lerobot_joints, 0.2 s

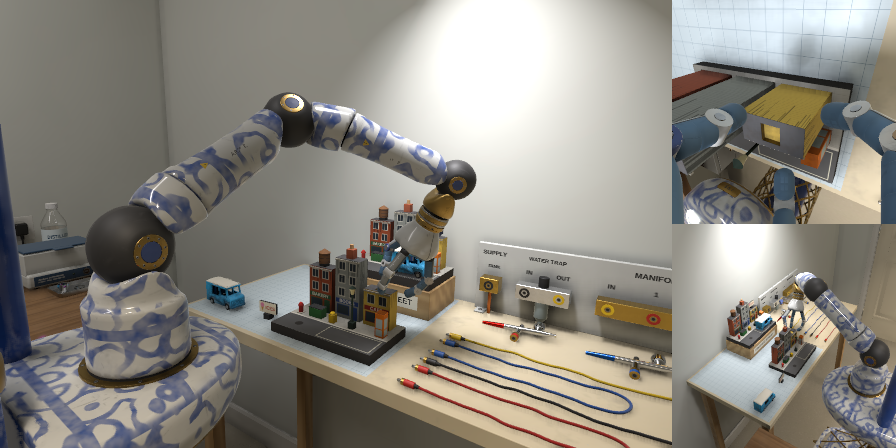R joints 0 53 -50 79 54 92 60, 524 -146 918, -7 46 -88, -46 -80 -38, 64, tips 0 -40 146, 34 19 147, -35 20 146. Torso joints 502. Base. Camera -205 -575 1206, 77 61 -19, 62 -78 1
{"j1.pos": -0.4, "j2.pos": 53.3, "j3.pos": -49.8, "j4.pos": 79.4, "j5.pos": 53.9, "j6.pos": 91.7, "j7.pos": 59.5, "grip.pos": 45, "thumb_x.pos": 0.0, "thumb_y.pos": -39.6, "thumb_z.pos": 146.2, "index_x.pos": 34.4, "index_y.pos": 19.5, "index_z.pos": 146.7, "middle_x.pos": -34.8, "middle_y.pos": 20.4, "middle_z.pos": 146.4, "t1.pos": 501.7, "forward.pos": 0.0, "left.pos": 0.0, "turn_left.pos": 0.0}

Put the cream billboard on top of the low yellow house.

{"j1.pos": -2.0, "j2.pos": 48.5, "j3.pos": -52.6, "j4.pos": 83.6, "j5.pos": 51.1, "j6.pos": 92.4, "j7.pos": 57.9, "grip.pos": 45, "thumb_x.pos": 0.0, "thumb_y.pos": -39.1, "thumb_z.pos": 146.1, "index_x.pos": 34.7, "index_y.pos": 19.8, "index_z.pos": 146.8, "middle_x.pos": -34.8, "middle_y.pos": 20.6, "middle_z.pos": 146.4, "t1.pos": 501.3, "forward.pos": 0.0, "left.pos": 0.2, "turn_left.pos": 0.0}
